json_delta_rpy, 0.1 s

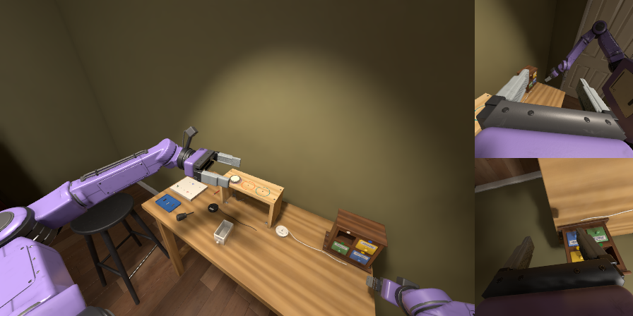R 544 -273 920, 58 -7 -81, 12 99 0, 84. L 457 227 1267, 17 -98 -12, -98 -17 0, 94. Base. Camera 131 42 1520, 78 40 -49, 45 -89 0

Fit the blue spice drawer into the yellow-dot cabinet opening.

{"right": {"position": {"x": -11.6, "y": -15.6, "z": 8.8}, "rotation": {"roll": 0.2, "pitch": 0.6, "yaw": 0.0}, "grip": 1.00}}
